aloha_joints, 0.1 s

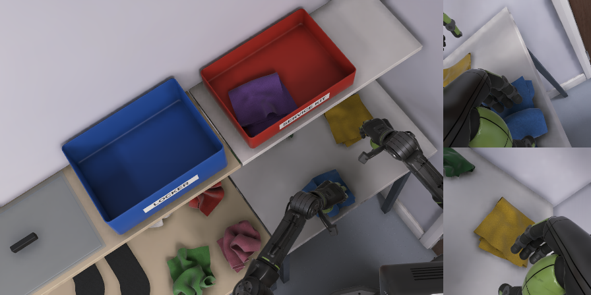R joints 16 27 -4 109 17 -86 22, 498 -315 117, 0 0 -100, 98 -19 0, 43, tips 15 18 124, 21 76 126, 4 75 126, -12 76 121, -28 78 109. L joints 52 10 -77 81 66 -55 -23, 417 -114 46, 0 0 -100, -8 100 0, 48, tips 15 -18 124, 21 -80 125, 4 -82 125, -12 -83 122, -28 -84 109. Torso joints 469. Base. Camera 51 321 1932, 36 -13 -92, -55 -83 -10
[0.914, 0.172, -1.336, 1.415, 1.157, -0.957, -0.403, 0.50, 0.015, -0.018, 0.124, 0.021, -0.080, 0.125, 0.004, -0.082, 0.125, -0.012, -0.083, 0.122, -0.028, -0.084, 0.109, 0.271, 0.475, -0.077, 1.911, 0.293, -1.505, 0.382, 0.44, 0.015, 0.018, 0.124, 0.021, 0.076, 0.126, 0.004, 0.075, 0.126, -0.012, 0.076, 0.121, -0.028, 0.078, 0.109, 0.469, 0.000, 0.000, 0.000]

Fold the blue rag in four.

[0.897, 0.163, -1.341, 1.385, 1.154, -0.935, -0.427, 0.55, 0.015, -0.013, 0.124, 0.021, -0.081, 0.125, 0.004, -0.081, 0.125, -0.013, -0.082, 0.122, -0.028, -0.084, 0.109, 0.271, 0.475, -0.077, 1.911, 0.293, -1.505, 0.382, 0.45, 0.015, 0.018, 0.124, 0.021, 0.076, 0.125, 0.004, 0.075, 0.125, -0.012, 0.076, 0.121, -0.028, 0.078, 0.109, 0.469, 0.000, 0.000, 0.000]
